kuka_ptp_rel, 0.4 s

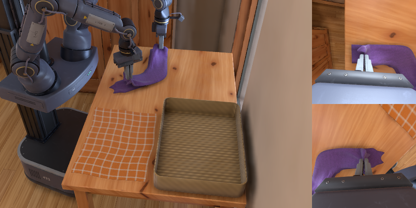R joints -32 35 -5 95 -17 61 74, 443 -32 861, 0 0 -100, -60 -80 0, 4. L joints -1 25 -2 94 -20 61 28, 480 248 860, 1 -3 -100, 31 -95 3, 3. Torso joints 392. Base. Camera 980 -1068 1742, -27 69 -67, 93 38 1

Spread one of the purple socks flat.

R: PTP_REL {A1 -0.59, A2 1.62, A3 -0.59, A4 5.45, A5 -0.89, A6 -6.74, A7 2.38}
R: GRIP(5.5)
L: PTP_REL {A1 1.14, A2 0.39, A3 -1.08, A4 6.25, A5 -1.23, A6 -7.17, A7 0.62}
L: GRIP(3.2)
